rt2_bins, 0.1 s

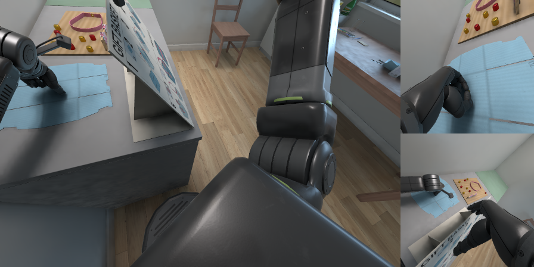R 463 -165 302, 0 0 -100, 100 0 0, 96, tips 15 -12 123, 21 106 124, 4 106 125, -13 107 122, -28 104 102. L 703 5 -1, 0 0 -100, -100 -8 0, 0, tips 17 -36 105, 19 -52 106, 6 -44 68, -10 -41 60, -22 -40 55. Base. Head -45 52. Camera 131 -55 381, 29 -43 -85, -70 -71 12

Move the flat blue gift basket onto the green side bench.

0 128 128 128 128 128 128 0 128 128 128 128 128 128 128 128 128 128 128 128 128 128 128 126 128 137 128 128 128 255 128 127 128 128 128 128 128 128 128 128 128 128 128 128 127 128 128 128 128 128
